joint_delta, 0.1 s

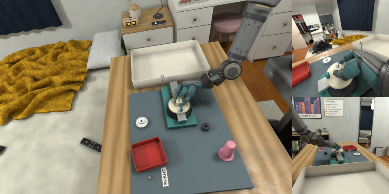R joints 32 44 36 121 7 -43 38, 581 51 88, 59 58 -56, 70 -71 0, 7, tips 13 26 104, 14 53 105, 5 37 58. Torso joints 544. Base. Camera 669 484 634, 6 -66 -75, -99 7 -14

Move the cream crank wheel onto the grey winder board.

R513451514515518530506493t503529486i504471485m500500498 B500500500
